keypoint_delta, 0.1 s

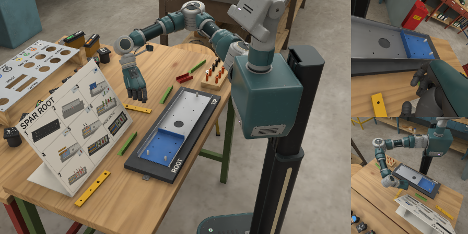R -146 927 1215, 1 100 0, 43 0 -90, 18, tips 17 24 106, 17 70 108, 6 43 74, -10 40 66, -21 39 60. Base. Camera 1013, 0 64 77, 100 0 0

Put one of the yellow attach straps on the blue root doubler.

R488499515506501504492500490t500500500i500500500m500500500r500500500l500500500 B500500500
